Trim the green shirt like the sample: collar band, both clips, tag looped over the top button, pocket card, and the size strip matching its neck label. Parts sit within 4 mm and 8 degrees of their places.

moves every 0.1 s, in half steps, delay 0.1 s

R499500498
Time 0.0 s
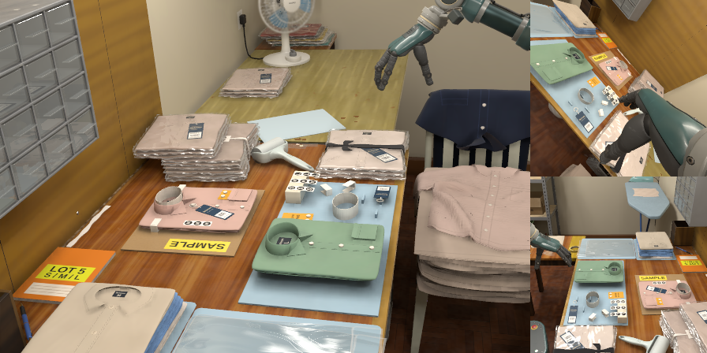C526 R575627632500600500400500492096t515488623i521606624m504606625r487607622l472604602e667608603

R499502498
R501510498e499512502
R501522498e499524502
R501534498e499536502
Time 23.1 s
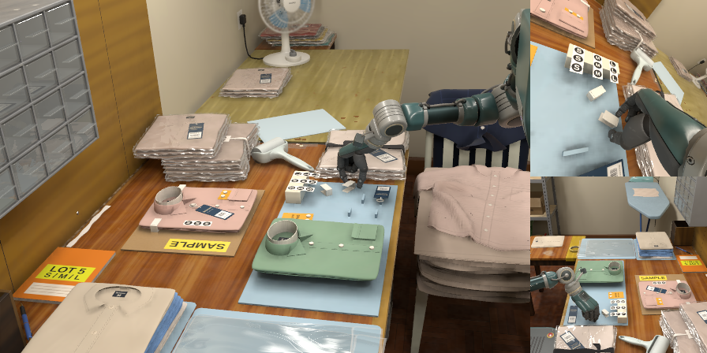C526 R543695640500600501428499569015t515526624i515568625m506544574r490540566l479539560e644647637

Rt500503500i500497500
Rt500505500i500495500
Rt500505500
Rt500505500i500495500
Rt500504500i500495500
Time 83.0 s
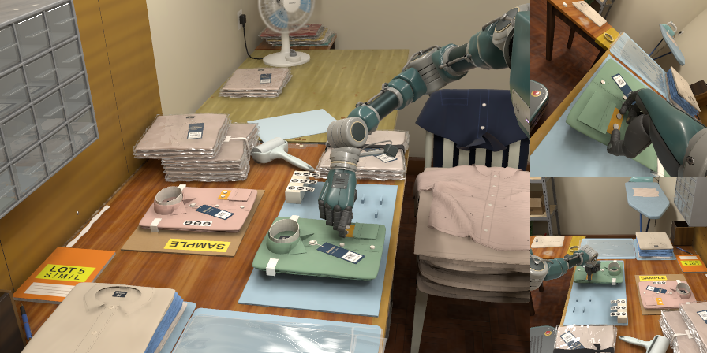C526 R531691568498600500471499404020t517522607i517570608m507544568r490542560l479540555e594625646

R501498498
R501486498
R502476499m500500501r500500501l500500501
R502480499t501501500m500500503r500499503l500500502
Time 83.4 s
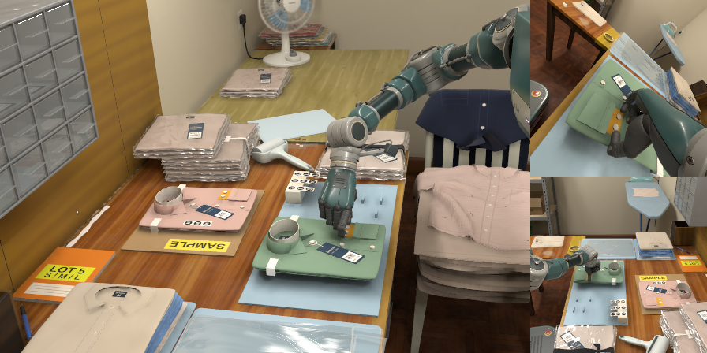C526 R531690568498600500471499404023t516520607i516573608m507544568r490542560l479540555e594624646

Rm500500504r500498503l500499503
R501498498m500500504r500498503
Rm500500503r500500502l501499503
R500498500502502499500t500503500i500497500m500500502r500500503
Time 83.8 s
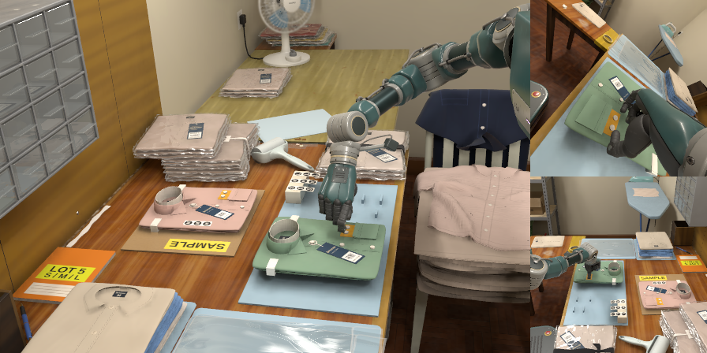C526 R531687568498600500471499404023t517521607i516574608m507544572r490540563l478539557e594623647

R491496506499518496500t500505500i500495500
R482492517496540493500
R471488530495564489500i501495500
R463486541492580486500
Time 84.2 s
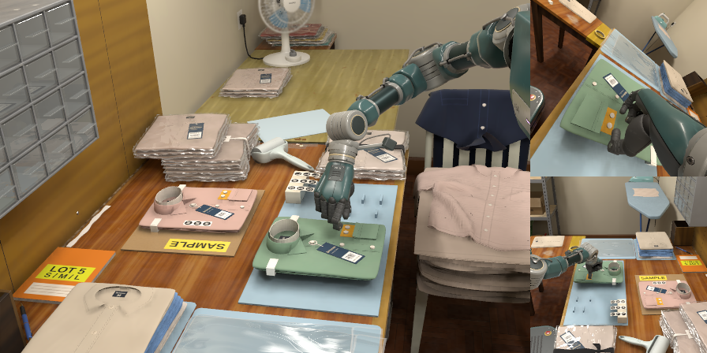C526 R529686570501600499458499409017t517525607i517569608m507544574r490540566l479539559e595623647

R458490544486588487500t500501500
R456492547485594489500t501502500i500499500
R458498546483594490500t500500499i500498499m500500499r500501499l500500499
R461504547482592494500t501500500i499500500m500500501r500501500l500501500
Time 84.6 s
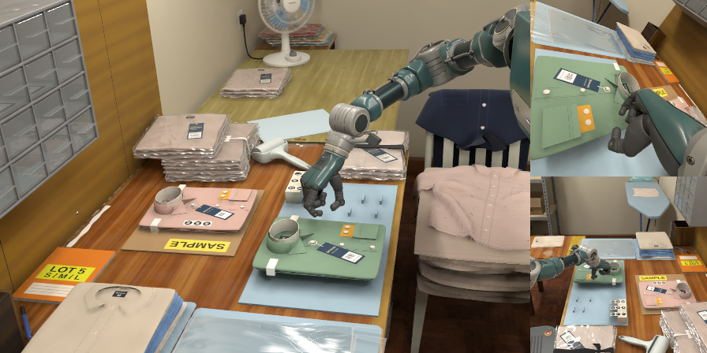C526 R520684579506599487412499452013t517527607i518566608m507544574r490540566l479539559e600622650

R464516543483586498500t500500499i500499500m499500500
R470528537484576500500t500502500i500498500m500500498r500500498l500500498
R479540524490554501500t500501500i500500501m499500500r500500501l500499500
R489542513494530502500i500501500m500500501r500500501
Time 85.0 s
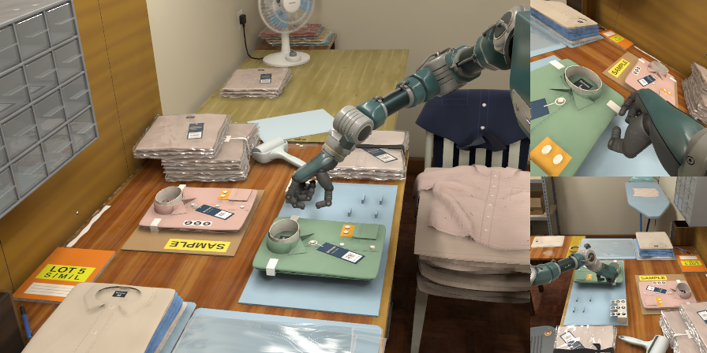C526 R512687589496596472401499512012t517527606i517565607m506544574r490541565l479540559e605629648

R497528503498512501500
R501510498500504500500
R501500498
hold
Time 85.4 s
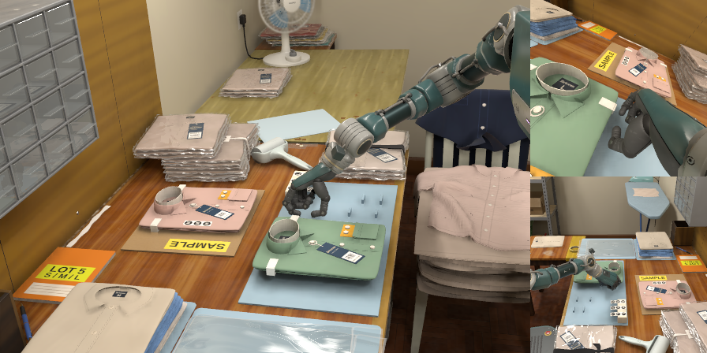C526 R510693590492595470403500526012t517528606i518566607m506543574r490540566l478538559e606634645

hold
hold
R501498498
R501496498
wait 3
R500502492
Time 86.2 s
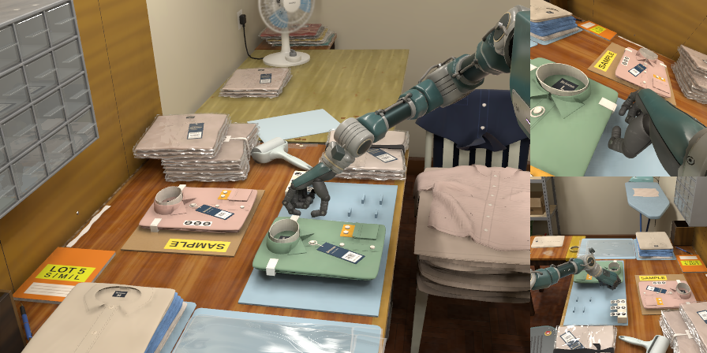C526 R510693590492595470403500526012t517528606i518566607m506544574r490541566l478538559e606634645

R499502488
R499502488
R497500490
R496500493
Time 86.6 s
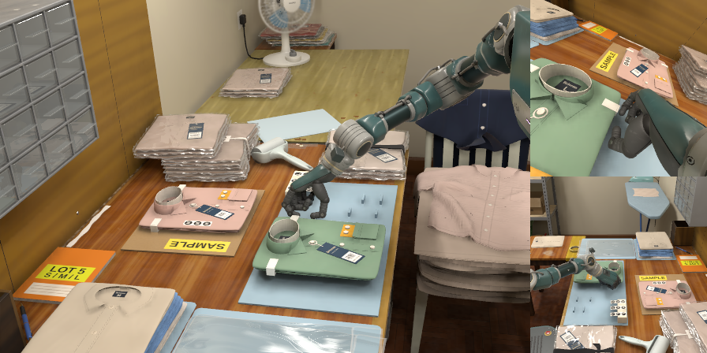C526 R509693589492595470403500526012t517528606i518566607m506544574r490541566l478538559e605635644

hold
R499498496
R501498498
R503496503
R504492509
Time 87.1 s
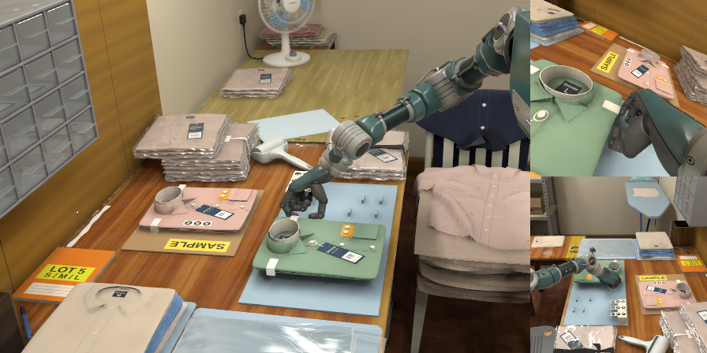C526 R508693588492595470403500526012t517528606i518566607m506544574r490541566l478538559e604635643

R505486513
R505482513
hold
R502494499
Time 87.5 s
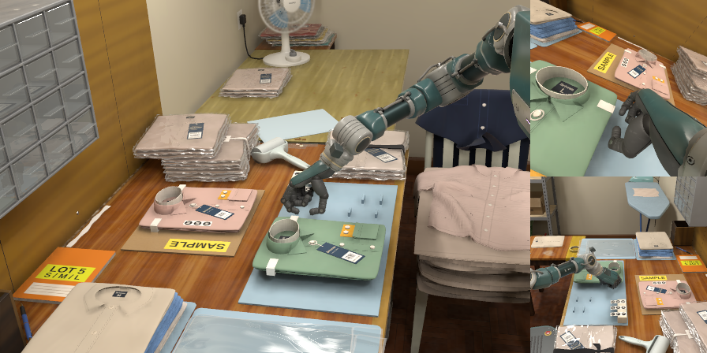C526 R509691591492595470403500526012t517528606i518566607m506544574r490541566l478538559e605633645

hold
hold
R503496520504482501500t500497500i500503500e499468519
R505494542508464500500e498440533
R504490557510454499500e497426536
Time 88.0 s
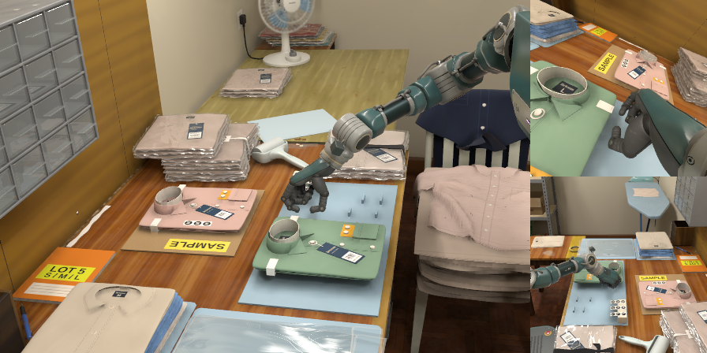C526 R510690592493595471402499521013t517527606i518567607m506544574r490541566l478538559e605630647

R505488561510448499500
R505488561511448501500
R505490561511448501500
R507490558509448504500
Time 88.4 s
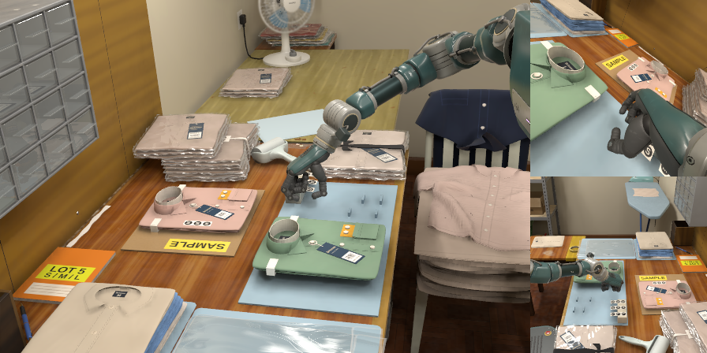C526 R511689606503598478401499485016t517525606i518569608m506544574r490541566l478538559e605616653

R507490558509446504500
R507490560510444506500
R509490568510436508500e492518492
R511490576511428510500e484530486
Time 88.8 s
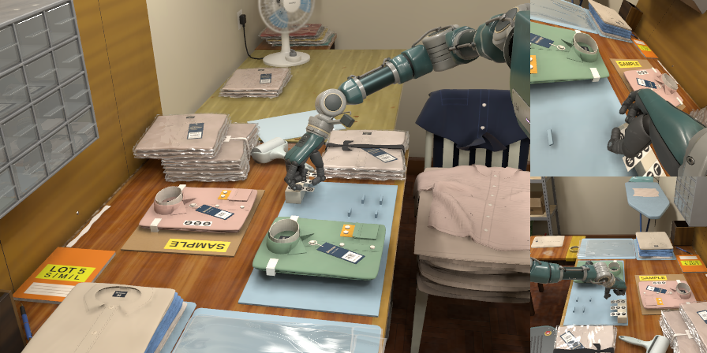C526 R512687620507599488414500449016t517525606i518569608m506544574r490541566l478538559e605614654

R512494584509422512500
R513498590509420512500
R511504576507432511500
R507510552504452509500
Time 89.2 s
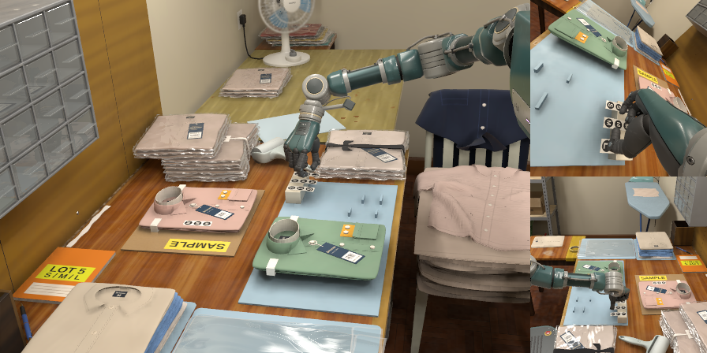C526 R515686638503600498454499411016t517525606i518569608m506544574r490541566l478538559e599619651

R505510528503472505500
R504504509
hold
hold
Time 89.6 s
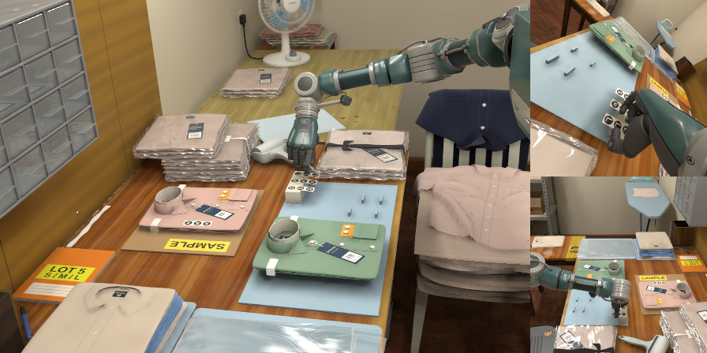C526 R515688646499600499476499403016t517525606i518569608m506544574r490541566l478538559e594620648

hold
hold
R503510497
R503520497
R503522497
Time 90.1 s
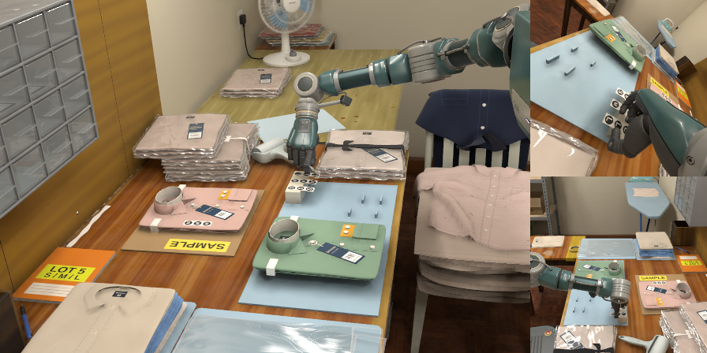C526 R516689646499600500476500403016t517525606i518569608m506544574r490541566l478538559e593620648

R501516498501498502500
hold
hold
Ri499500500
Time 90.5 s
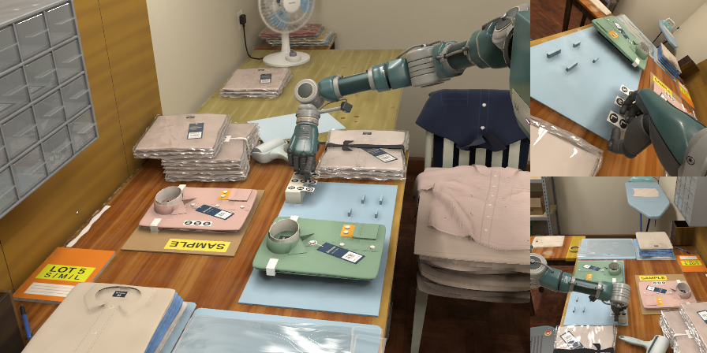C526 R516692646498600500477500403016t517525606i518569607m506544574r490541566l478538559e593622647

Rt500505500i500496500
hold
Ri500496500
Ri500495500
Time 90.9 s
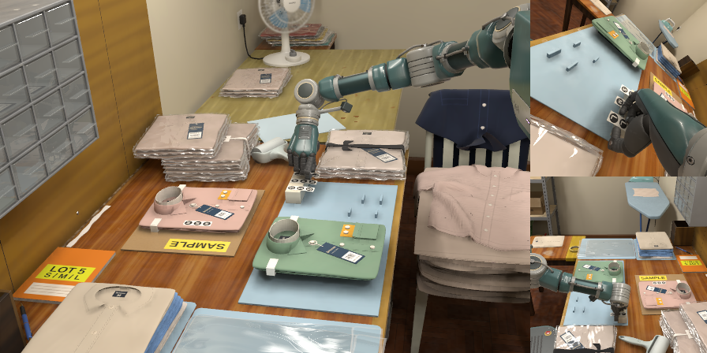C526 R516693646498600500477500403012t517528606i517566607m506544574r490541566l478538559e593622647

Rt500501500
Rt500501500i501495500
Rt500502500i500501500
Rt500503500i500501500
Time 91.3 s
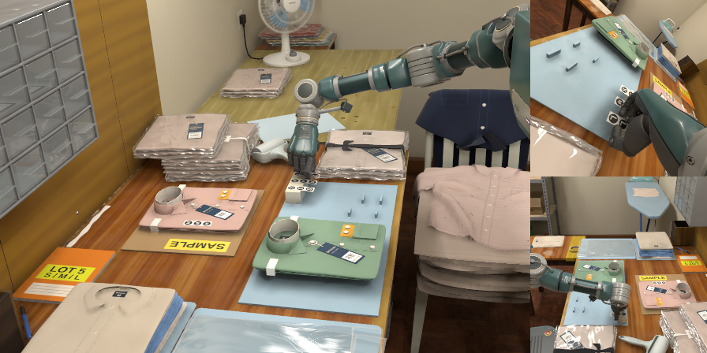C526 R516692646498600500477500403008t518530606i518563608m506543574r490541566l478538559e593622647

Rt500500499i500498499m500500499r500500499l501501500
Rt500499500m500500498r500500498l501501499
R503500497m500500497r500500497l501501498
hold
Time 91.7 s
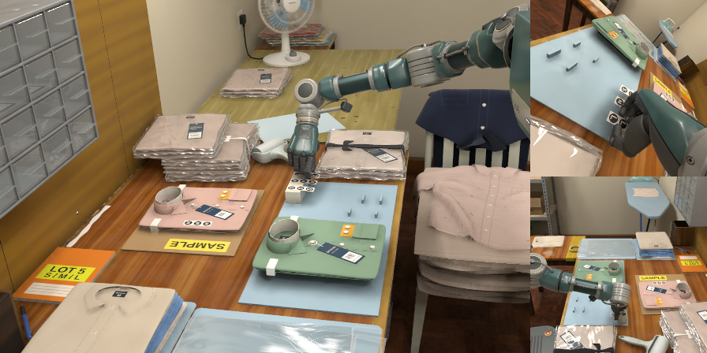C526 R516692646498600500477500403007t517531606i518564608m506544573r490541566l479539559e593622647

Rm500500498r500500498l500500498
hold
hold
R502492499
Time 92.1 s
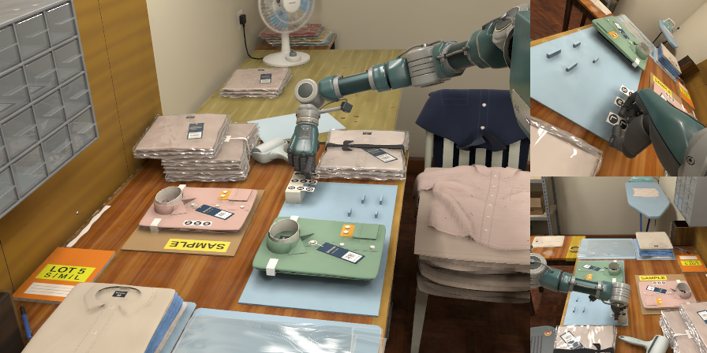C526 R516692646498600500477500403008t517531606i518563608m506544571r490540563l479539557e593622647

R502484499
R501474496t500501499
R502470485i500498499
R503472458499502498500
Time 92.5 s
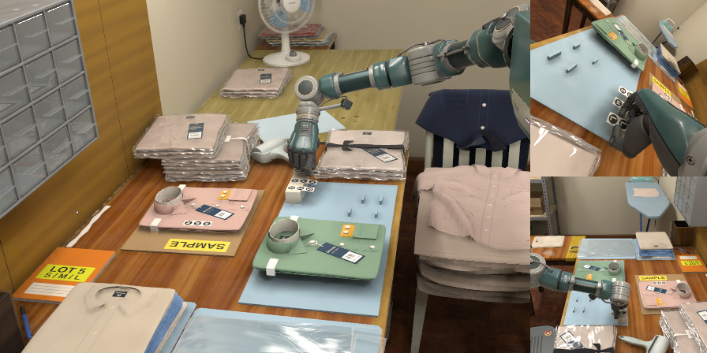C526 R516690646499600500477500403008t517530606i518562608m506543571r490540563l479539556e594621647

R506478428498502494500t500501500
R506482397498500492500
R507482376498500492500e502498501
R508482366498500492500i500498500
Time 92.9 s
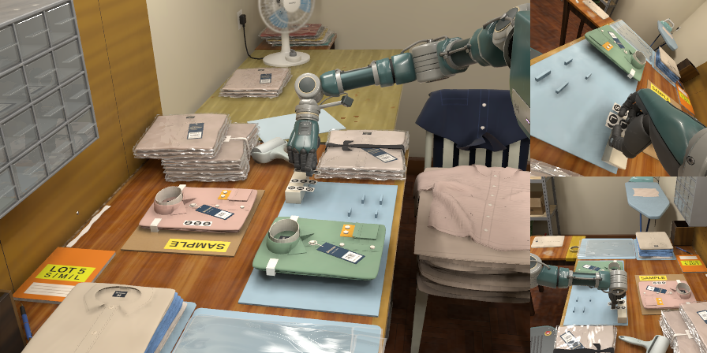C526 R516685632502600500476500403007t517531606i518562607m506543571r490540563l479539556e596620649

R506482366498502492500
R508488364498502492500
R508488364496500493500
R506490364496500493500
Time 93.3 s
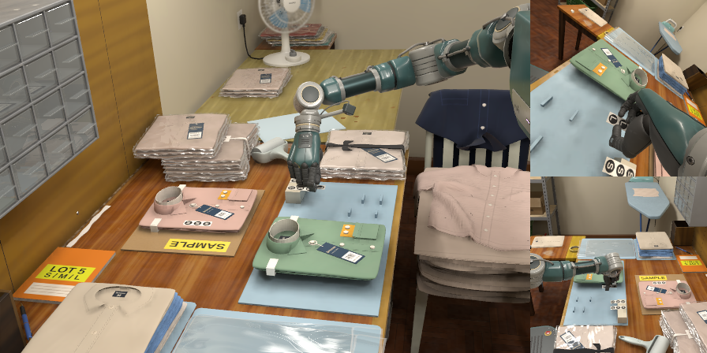C526 R517682603508600498475500403007t517531607i518562608m506543571r490540563l479539556e594622647

R506492364498502492500e456522466
R506494364498502492500e453522461
R508496366498500492500e450526451
R508502366498500492500e450530443
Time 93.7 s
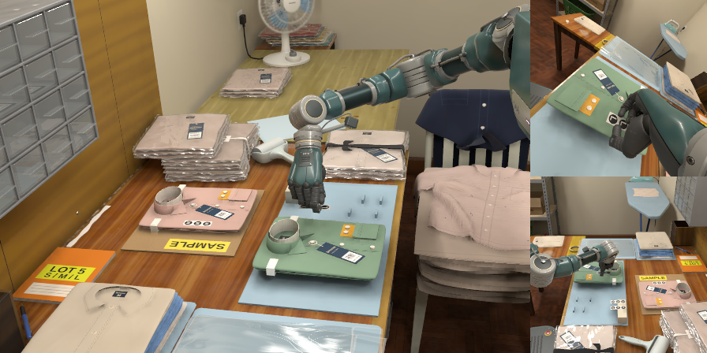C526 R518680574514599496475500403007t517531607i518562608m506543571r490540563l479539556e585627640

R508506364498502492500e450530436
R507514368496502493500
R506522379497502495500
R506532412499500496500
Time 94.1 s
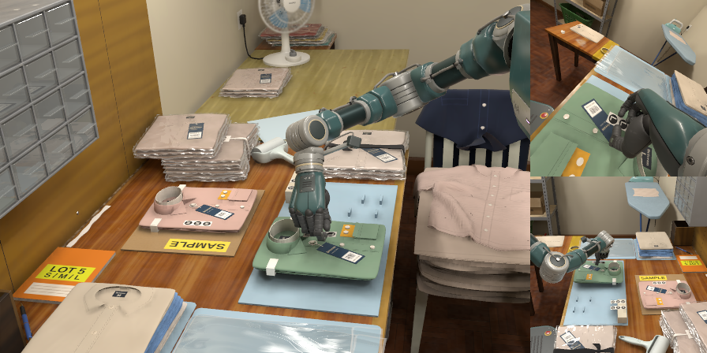C526 R519682545520598495474500403007t517531607i518562608m506543571r490540563l479539556e573634626

R504534445499500498500
R504522476
hold
hold
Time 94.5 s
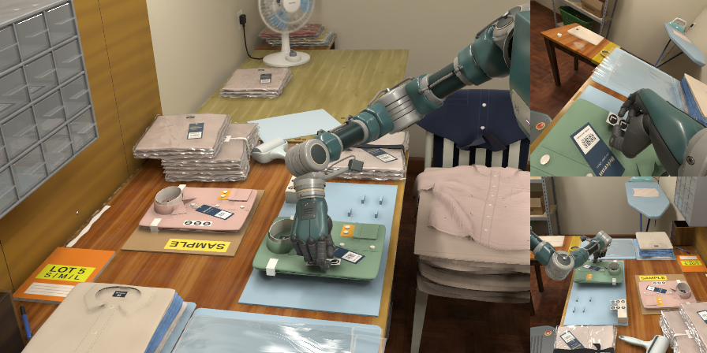C526 R519688532522597494474500403007t517531607i518562608m506543571r490540563l479539556e569638617

hold
R499504496504504501500
R497508497507506502500
R499512496505504503500
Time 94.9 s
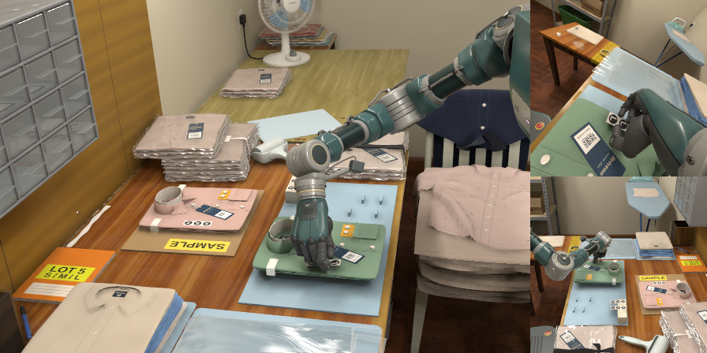C526 R519688532522597495473501404007t517531607i518562608m506543571r490540563l479539556e569638617

R501514498
hold
hold
Rt500501500i500499500
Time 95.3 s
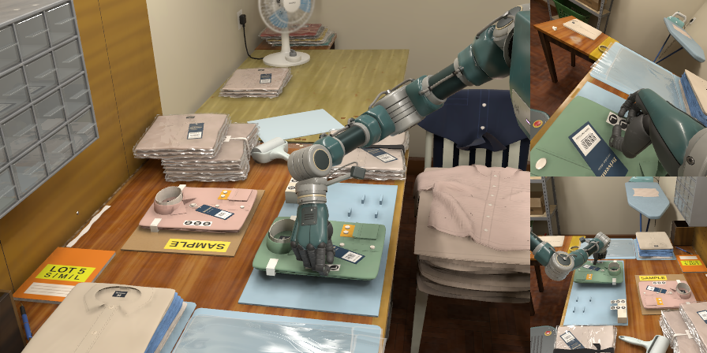C526 R519691532521598496471502404007t517531607i518562608m506543571r490540563l479539556e569639616

Rt500499500i500501500
Rt500498500i500502500
Rt500497500i500503500
Rt500497500i500503500
Rt500494500i499507500m500500501r500500501l500500501
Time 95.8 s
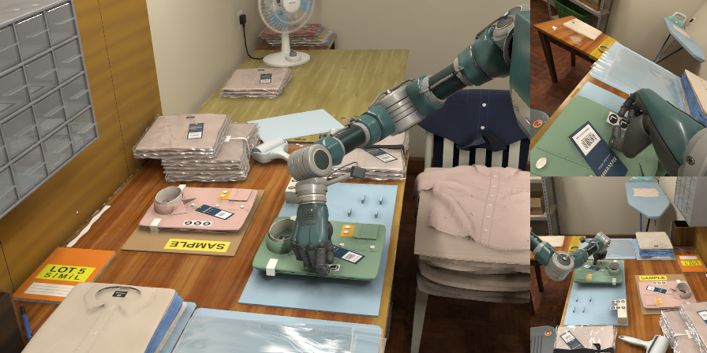C526 R519691532521598496471502404009t517529607i518563608m506543571r490540563l479539556e569639616

R501500498t499495500i498509500m500500502r500500502l500500502
Ri498509500m500500503
Rr500500502l500500502
Ri499504500
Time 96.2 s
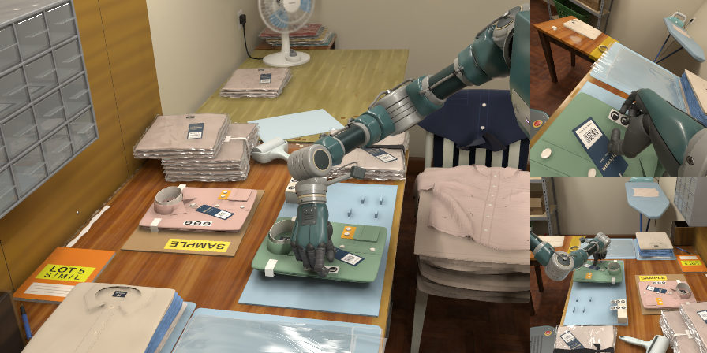C526 R519691532521598496471502404019t517523607i517571607m506543572r490540564l478539558e569639616

Rm500500501
hold
Ri499500501
Rt501502499
Ri500499500m500500498r500500498l501500499
Rm500500497l501500498
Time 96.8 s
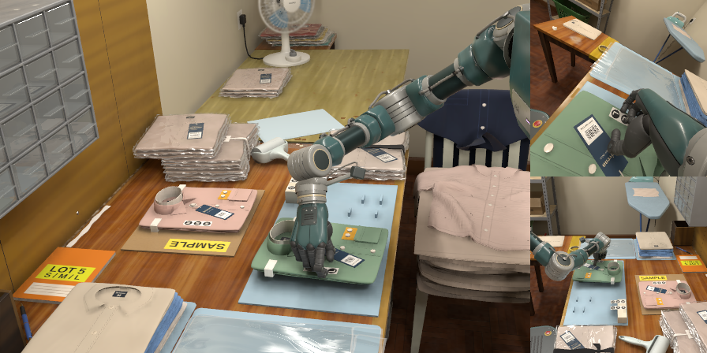C526 R518691532520598496471502404020t517523606i517573607m506543574r490540566l478539559e569639616

R501502498t500501500r500500498
R500502494t500499500i500501500m500500499
R499502490t499495501i500502501m500500502r500500501l500500501
R500500492t499493501i499504501m500500503r500500502l500500502
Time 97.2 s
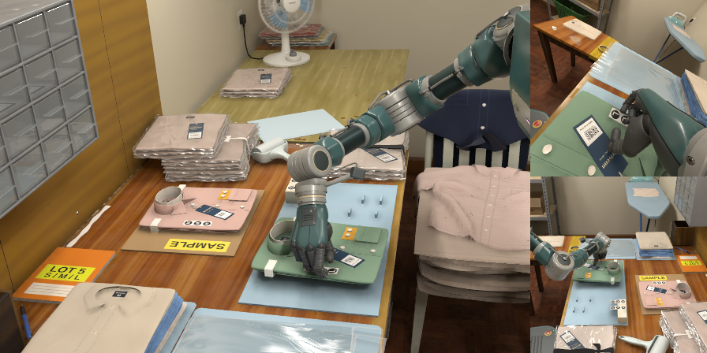C526 R518691531521598496471502404018t517525606i517572606m506543571r490540564l479539557e569639616

Rt498493501i499505501
hold
Rt499497500i500504501r500500501
Rt500497500
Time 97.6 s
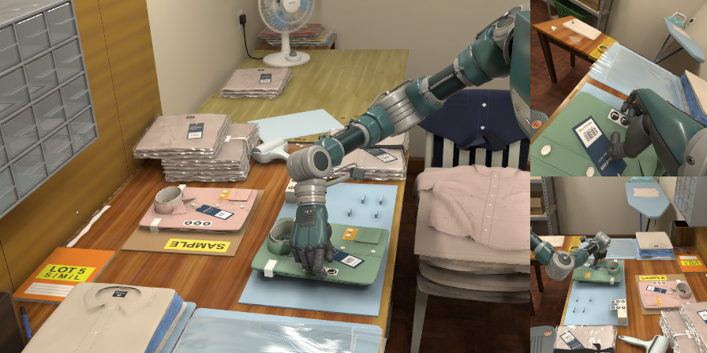C526 R518691531520598496471502404026t516518607i516576607m506543574r490540566l479539559e569639615

Ri500500501
R502500499i500499500
R502494499501508502500
R502486499501518502500
R502486499502542506500t500501500i500499500
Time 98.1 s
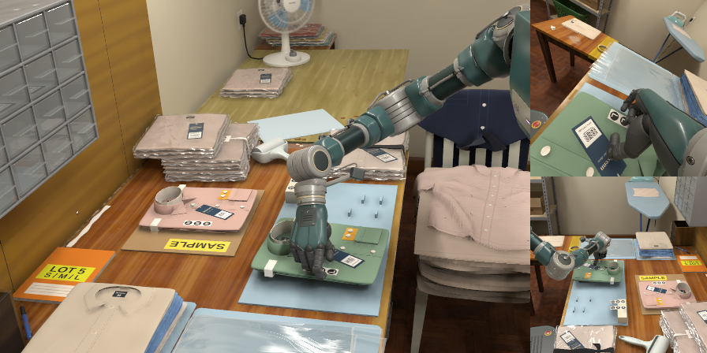C526 R518691531520598496469503405029t516516607i516577608m506543574r490540566l479539559e569639616

R500494500504568509500
R502498499505582511500t500502500
R499498498507588511500
R497498495509594510500
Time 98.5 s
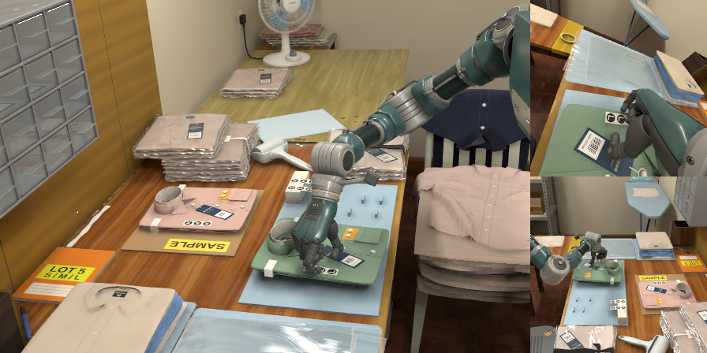C526 R518689531512599492432502427027t516517607i516576608m506543574r490540566l479539559e576642620

R494498493511600510500
R495498495512600507500
R495496495514598505500
R497498497513578501500
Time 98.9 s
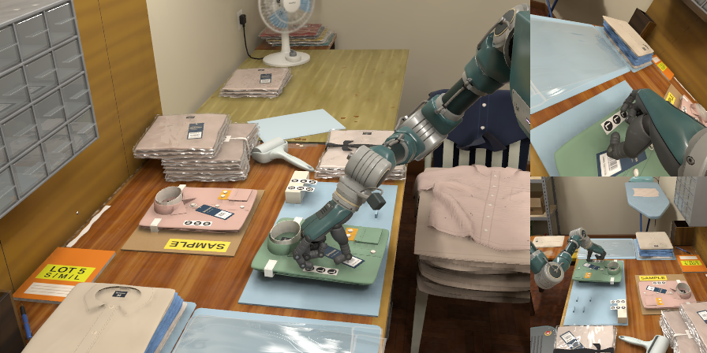C526 R516689531501600494401500489027t516518607i516576608m506543574r490540566l479539559e581654608

R499502496508554500500
R499508498506530498500e493506465
R502514499e495500487
R502512499
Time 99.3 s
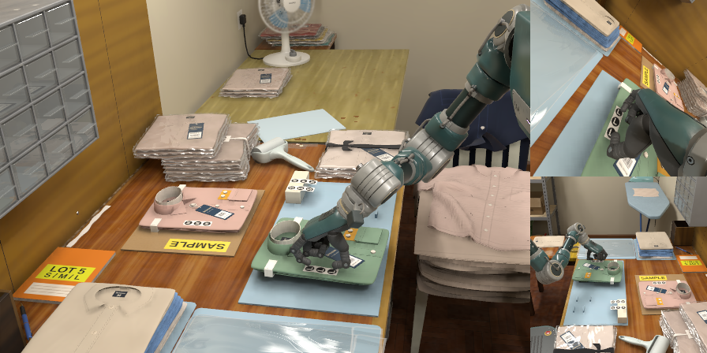C526 R515689531499600499405499532027t516518607i516576608m506543574r490540566l479539559e581659594

hold
hold
R501500498
hold
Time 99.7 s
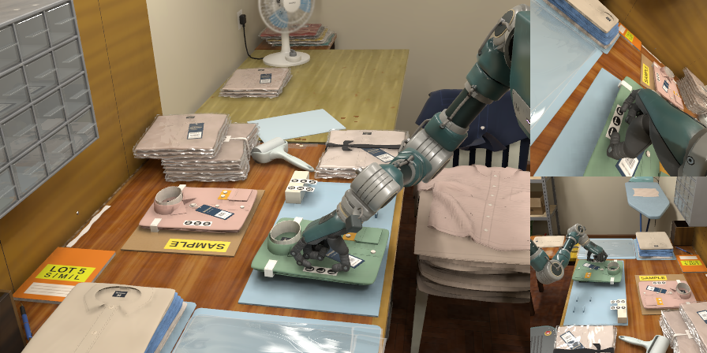C526 R515691531499600500405499532027t516518607i516576608m506543574r490540566l479539559e581659594

hold
R503476497
R505448495500498500500i500501500
R510420491501492502500
R519404487500486500500e467478500
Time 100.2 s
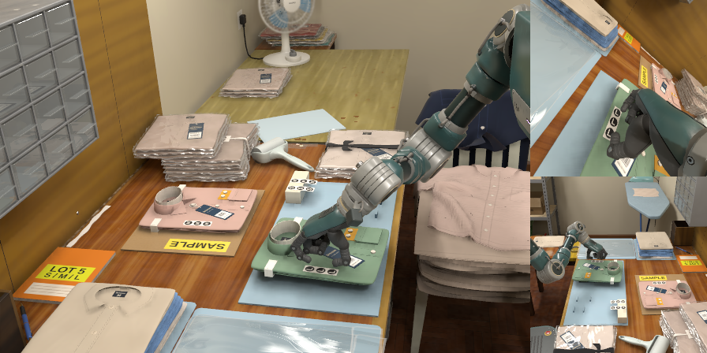C526 R515686530499600500405499532027t516518607i516576608m506543574r490540566l479539559e579658593

R528398482500478500500
R534404479502472499500
R534426479502472499500i500499500
R528450480500478500500
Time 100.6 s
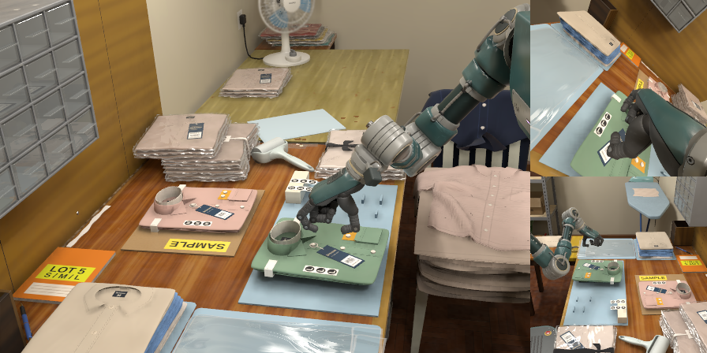C526 R521665527499600500401499517027t516518607i516576608m506543574r490540566l479539559e572654593

R515474488500488500500
hold
hold
hold
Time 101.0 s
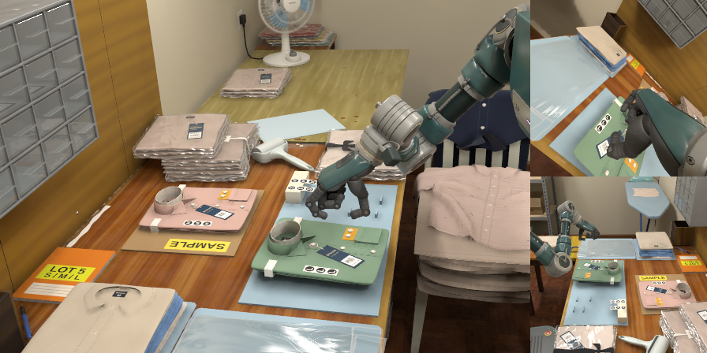C526 R524658525499600500400498507026t516518607i516576608m506543574r490540566l479539559e570652592

hold
R503500497
hold
hold
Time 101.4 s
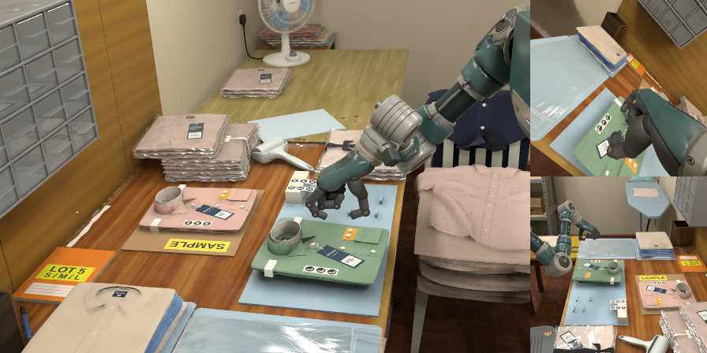C526 R524658525499600500400499507026t516518607i516576608m506543574r490540566l479539559e570652592

hold
hold
hold
hold
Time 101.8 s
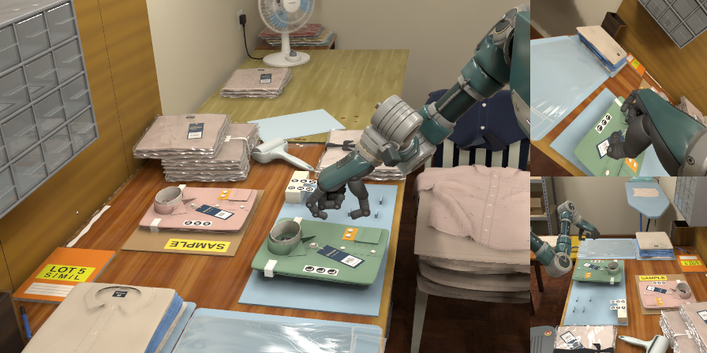C526 R524658525499600500400499507026t516518607i516576608m506543574r490540566l479539559e570652592

done
